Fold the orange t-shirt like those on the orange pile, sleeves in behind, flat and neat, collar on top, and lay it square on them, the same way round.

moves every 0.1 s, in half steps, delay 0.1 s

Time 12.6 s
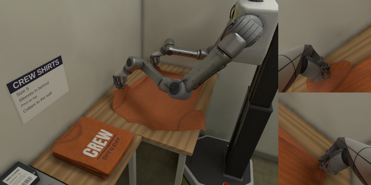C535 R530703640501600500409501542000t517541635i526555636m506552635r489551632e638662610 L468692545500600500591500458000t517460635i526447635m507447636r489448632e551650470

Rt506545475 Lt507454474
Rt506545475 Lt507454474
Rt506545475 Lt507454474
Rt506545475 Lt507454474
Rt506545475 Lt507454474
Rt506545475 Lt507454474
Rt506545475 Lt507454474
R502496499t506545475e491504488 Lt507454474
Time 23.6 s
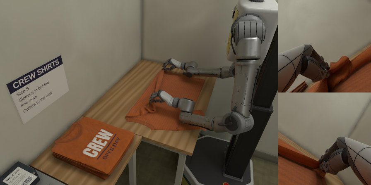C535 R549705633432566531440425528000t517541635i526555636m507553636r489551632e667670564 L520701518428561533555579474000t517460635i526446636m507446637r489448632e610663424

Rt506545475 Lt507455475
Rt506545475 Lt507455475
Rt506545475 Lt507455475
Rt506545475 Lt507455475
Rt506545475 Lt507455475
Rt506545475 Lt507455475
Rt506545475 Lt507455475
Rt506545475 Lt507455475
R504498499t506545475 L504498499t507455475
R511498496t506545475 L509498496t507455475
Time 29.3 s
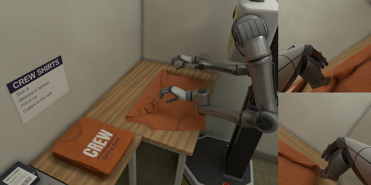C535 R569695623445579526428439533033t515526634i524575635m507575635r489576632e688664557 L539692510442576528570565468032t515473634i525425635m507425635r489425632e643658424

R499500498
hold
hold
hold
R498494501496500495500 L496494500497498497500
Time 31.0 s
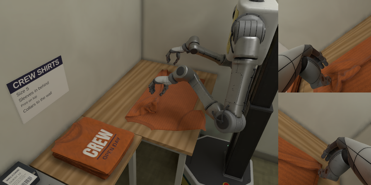C535 R561683622485599506410484542033t515526634i524575635m507575635r489576632e670669591 L525681512484599507590517459032t515474634i525425635m507425635r489425632e596661424

R496486500495500487500 L488486503493500488500
R499490498 L496492500497500493500
hold
L502498499
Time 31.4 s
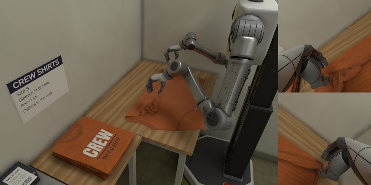C535 R560682622491600504410490542033t515526634i524575635m507575635r489576632e666669594 L523679512491600504590510458032t515474634i525425635m507425635r489425632e590661426

hold
hold
hold
hold
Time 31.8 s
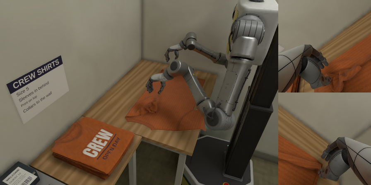C535 R560682622491600504410490542033t515526634i524575635m507575635r489576632e666669594 L523679512491600504590510458032t515474634i525425635m507425635r489425632e590661426

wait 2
B497501499
L500498500 B487503498
B473507496
R509494496500500500500 B460510493
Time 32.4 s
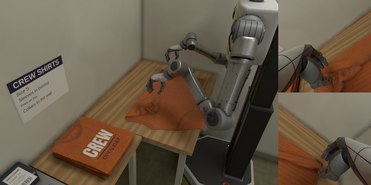C535 R562682621491600504410491542033t515526634i524575635m507575635r489576632e671669590 L525680511492600504590509458032t515474634i525425635m507425635r489425632e594661424

B450513491
B443514490
B440515489
B442515489
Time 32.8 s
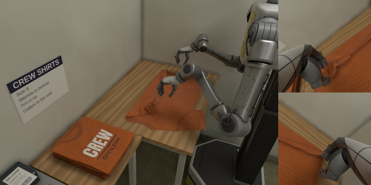C535 R585681609491600504411490545033t515526634i524575635m507575635r489576632e692669576 L545679501491600504589510456032t515474634i525425635m507425635r489425632e611661411

B447514491
B455512492
B465509494
B479505496
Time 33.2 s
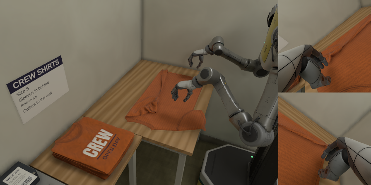C535 R605681598491600505412490547033t515526634i524575635m507575635r489576632e710669563 L562679490491599505588510453032t515474634i525425635m507425635r489425632e624661400

hold
hold
hold
R500500500
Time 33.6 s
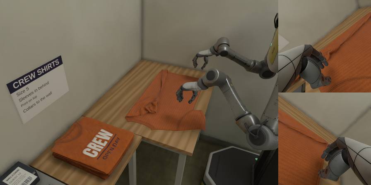C535 R608682596492600504412491547033t515526634i524575635m507575635r489576632e711669562 L564679489491600505588510453032t515474634i525425635m507425635r489425632e625661399

hold
hold
hold
hold
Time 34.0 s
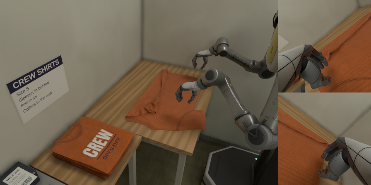C535 R608681596492600504412490547033t515526634i524575635m507575635r489576632e712669562 L565679489491600505588510453032t515474634i525425635m507425635r489425632e626661399

hold
hold
R492498502499500498500t500499500i500501500m500501500r500501500 L495498504499500498500t500501500i500499500m500499500r500499500
R481498507t499496500i500504500m500504500r500505500 L485498511t499504500i500496500m500496500r500496500
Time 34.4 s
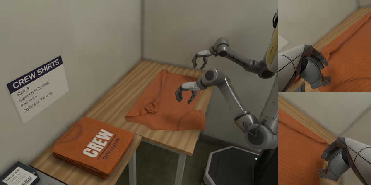C535 R608682596492600504412491547033t515526634i524575635m507575635r489576632e711669562 L564679489492600505588510453032t515474634i525425635m507425635r489425632e625661400

R466498512497498495500t499492500i500508500m500508500r500508500 L474498519497498495500t499508500i500492500m500493500r500492500
R454500515497498493500t498490500i500510500m500510500r500510500 L465500525497498493500t498510500i500490500m500490500r500490500
R442502518496498491500t498489500i500511500m500511500r500511500 L455502532496498491500t498511500i500489500m500489500r500489500
R434502520496498491500t498489500i500511500m500511500r500511500 L450502535496498491500t498511500i500489500m500489500r500489500
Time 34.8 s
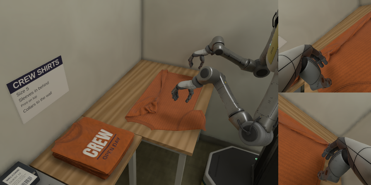C535 R600682599496600502412496547051t513517634i525585635m507585635r489585632e699668568 L558680494496600502588505453050t513482634i525416636m507416636r489415632e616660407

R430502520495498489500t498490500i500510500m500510500r500510500 L446504536495498489500t498510500i500489500m500490500r500489500
R430504520495498489500 L447506538495498489500m500493500
R432506519495498489500 L446508536495498489500
R433508516495498489500 L448508535495498489500
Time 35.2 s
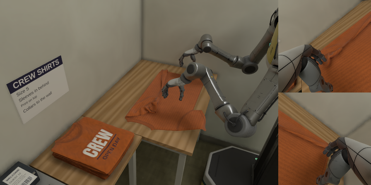C535 R585684603505600498411505545073t511506634i525596635m507596635r489597632e681664574 L546681501505600498589495455073t511494634i525404636m507404636r489403632e605658419

R434508515495498489500 L450510535495498489500
R436510515495498489500 L449512533495498489500e449476551
R438512514493498490500 L451514532495498489500e451474550
R438512514496498491500 L453514531493496490500e456474552
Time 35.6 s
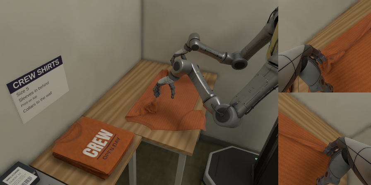C535 R571686607514599493411516543074t511505634i525596635m507596635r489597632e665657579 L535684509514599494589485457074t511494634i525403636m507404635r489403632e594653430

R440512513496498491500 L455516530495496489500
R443514509496498491500 L455516530496498491500
R442520508497498495500 L454520528497500495500
R441526506499498498500 L454526528
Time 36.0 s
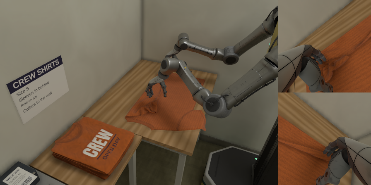C535 R558690609522597490412525541074t511505634i525596635m507596635r489597632e651649581 L525688515522597490588476459074t511494634i525403636m507404635r489403632e587648440

R444532504e446458503 L459534526
R455536503e457460512 L466538521
R475540503e473474508 L479540512
R492540502 L494540505
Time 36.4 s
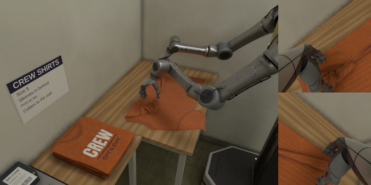C535 R547697610524597490412526540074t511505634i525596635m507596635r489597632e642641582 L517696521523597490588475459074t511494634i525403636m507404635r489403632e584645448

R501534497 L502538499
R503528496 L504534498
R503522496 L504526498
R502516499 L504518498
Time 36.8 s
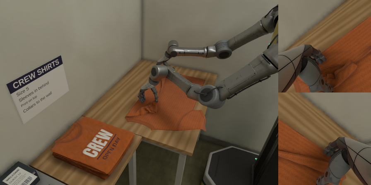C535 R546705610523597490412525540074t511505634i525596635m507596635r489597632e641641581 L516704521522597490588475459074t511494634i525403636m507404635r489403632e586646449

R502508499 L502510499
hold
hold
hold
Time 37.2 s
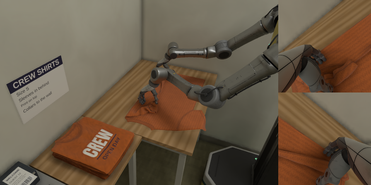C535 R546707610522597490412525540074t511505634i525596635m507596635r489597632e641641581 L516706521522597490588476459074t511494634i525403636m507404635r489403632e586646449

hold
hold
R504496498 L504496498
hold
R504496498
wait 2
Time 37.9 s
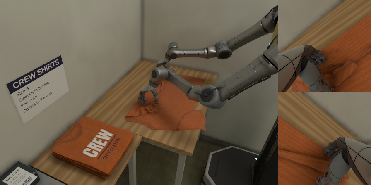C535 R546706610523597490412525541074t511505634i525596635m507596635r489597632e641642581 L516706521522597490588476459074t511494634i525403636m507404635r489403632e586646449

R506498499 L505498497
R510498498 L509498496
R514498498 L514498491
R518498496 L518498491
R520500495 L522500490
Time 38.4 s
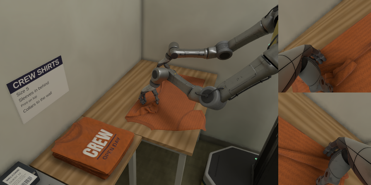C535 R548707610522597490412525541074t511505634i525596635m507596635r489597632e644644581 L518706520522597490588476459074t511494634i525403636m507404635r489403632e588648447

R522500496 L525500488499498498500
R524500495 L525500488
R524498495 L525500488
R525500497 L525498488
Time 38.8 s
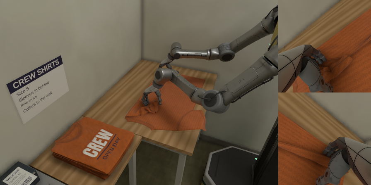C535 R552707609522597490412524541074t511505634i525596635m507596635r489597632e649647581 L523707518523597490588475460074t511494634i525403636m507404635r489403632e591651443

R525498497 L525498488
R523498498 L525498488
R523498498 L525498488
R524498500 L524500486
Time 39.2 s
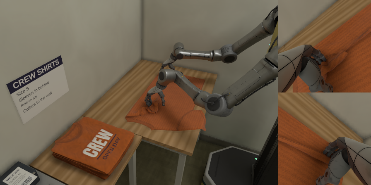C535 R557707609522597490412524541074t511505634i525596635m507596635r489597632e654650582 L528706515523597490588475460074t511494634i525403636m507404635r489403632e594653440

R524498500 L524498486
R522498501 L525498488
R524500500 L525498488
R524498500 L525498488e506504484
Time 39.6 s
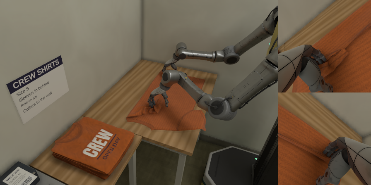C535 R562707609522597490412524541074t511505634i525596635m507596635r489597632e659653582 L533706513523597490588475460075t511494634i525403636m507403636r489403632e597656436

R522498501 L525500488
R521498501 L521498488
R518498500 L517498490
R513500500 L512500492
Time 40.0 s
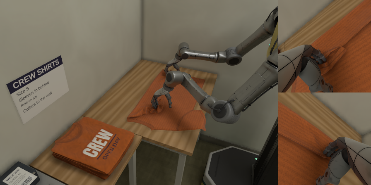C535 R566707610522597490412524540074t511505634i525596635m507596635r489597632e663654582 L538706510523597490588475460075t511494634i525403636m507403636r489403632e600657432

R509498500 L509498496
R506498499 L505498497
Rr500500499
hold
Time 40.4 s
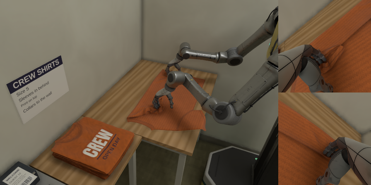C535 R568707610522597490412525540074t511505634i525596635m507596635r489597632e664655582 L539706510523597490588475460075t511494634i525403636m507403636r489403632e600657432

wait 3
Rr500501500
R503498501 Lt500498500i500503500m500503500r500503500
R504498503r499501501 L502496499t501494500i500506500m500507500r500506500
R507498506 Lt501491500i500509500m500510500r500509500
R510498506 L503494501t502490500i500510500m500511500r500510500
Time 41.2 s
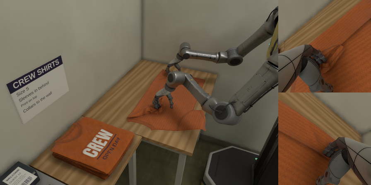C535 R568707610522597490412525540075t511505634i525596635m507597635r489597631e664655583 L539706510523597490588475460066t512491634i525408636m507408636r489407632e600657432

R513500509 L501492502t502490500i500511500m500511500r500511500
R514500511 L499490503t502490500i500511500m500511500r500511500
R517500512r501499500 L497490504t502491500i500511500m500511500r500511500
R518498509 L497488504498502501500t502491500i500511500m500511500r500511499
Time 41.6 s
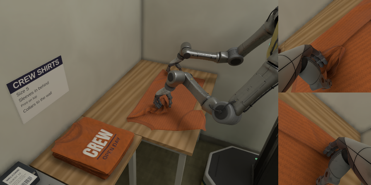C535 R570707612522597490412525540075t511505634i525596635m507597635r488598632e666655584 L539705510523597490588475460040t514478634i525422636m507422636r489421632e600657432

R519498509 L496488502t502490500i500511500m500511500r500511499
R519498509 L495488503t502490500i500506500m500506500r500506500
R519498507 L495488503t500500499m500501500r500505500
R518498505 L495488503t501491497i499508498m500504498
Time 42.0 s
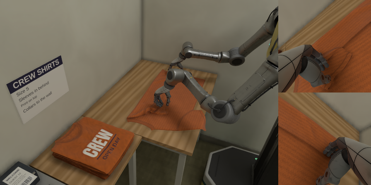C535 R574707615522597490412525540075t511505634i525596635m507597635r489597632e669656585 L537703511523597489588475459017t516467634i525433636m507434636r489432631e598656434

R518498505 L495486503501500502500t500500501i500502500m500501500r500501500
R517498503 L492486502502500504500t500499501m500501500r500501500
R519496502 L490486502503500507500t500500502
R521494501 L490486502504500509500t500499500i500499500
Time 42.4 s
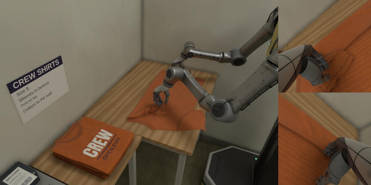C535 R577707616522597490412525540075t511505634i525596635m507597635r489597632e673657585 L536700512521597489588477459014t516466634i525435636m507435635r489434631e597655434

R521492501 L490484502505500511500
R520490500 L486484504506500513500
R522490499 L485484505505500511500
R523488498 L482484504505500511500
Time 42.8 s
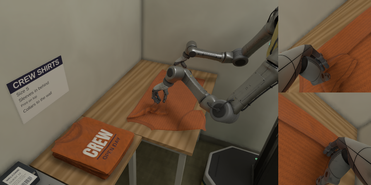C535 R581706616522597490412524540075t511505634i525596635m507597635r489597632e677658585 L532698513513599493590485459013t516464634i525435635m507435635r489435631e597655433

R521488497 L482484504505500511500
R518490496 L486486502504500509500
R514492496 L488490503503500507500
R510492498 L492492502503500505500
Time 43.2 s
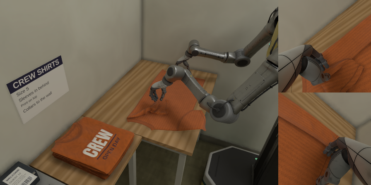C535 R585704616522597490412525541075t511505634i525596635m507597635r489597632e680659585 L528695514507600496591492458013t516464634i525435635m507435635r489435631e597655433

R507494497 L496494500
hold
hold
hold
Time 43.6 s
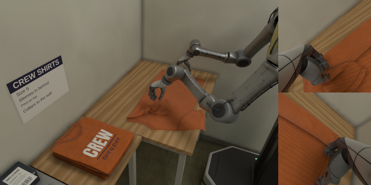C535 R586703615522597490412525540075t511505634i525596635m507597635r489597632e681659585 L527694515505600497591494458013t516464634i525435635m507435635r489435631e597655433

hold
hold
R499498498
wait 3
L489500496
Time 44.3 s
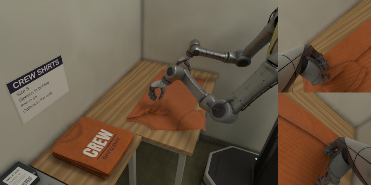C535 R586703615523597490412525540075t511505634i525596635m507597635r489597632e680659585 L527694515505600497591494458013t516464634i525435635m507435635r489435631e597655432

L479504492
L468510489503500501500
L461516487
L461522487
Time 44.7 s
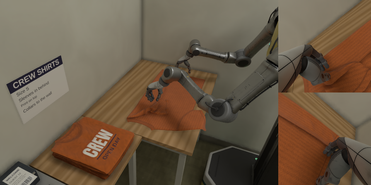C535 R586703615522597490412525540075t511505634i525596635m507597635r489597632e680659585 L521697513505600498591495458013t516464634i525435635m507435635r489435631e594653433

L465524488
L472526491
L477530493
L482534495
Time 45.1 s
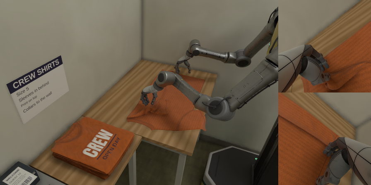C535 R586703615522597490412525540075t511505634i525596635m507597635r489597632e681659585 L514703511505600498591495458013t516464634i525435635m507435635r489435631e592652434

L485538496
L490534498
L497524499
L502512499
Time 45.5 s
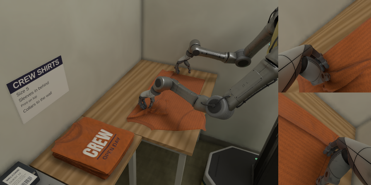C535 R586703615523597490412525540075t511505634i525596635m507597635r489597632e681659585 L511710511505600498591495458013t516465634i525435635m507435635r489435631e592652436

L502502499
Lt500499500
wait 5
L502500499
hold
hold
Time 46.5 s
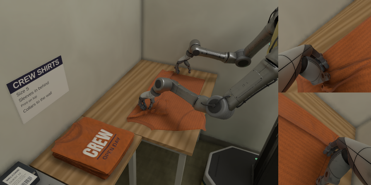C535 R586703615522597490412525540075t511505634i525596635m507597635r489597632e681659585 L511711511504600498591495458013t516464634i525435635m507435635r489435631e592652437

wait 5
L497500499
L494500501
L491500504
L489500505
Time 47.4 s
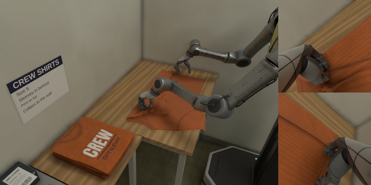C535 R586703615522597490412525540075t511505634i525596635m507597635r489597632e681659585 L510711511505600498591495458013t516464634i525435635m507435635r489435631e592652438

L486500504
L486498504
L485498505
L486500507
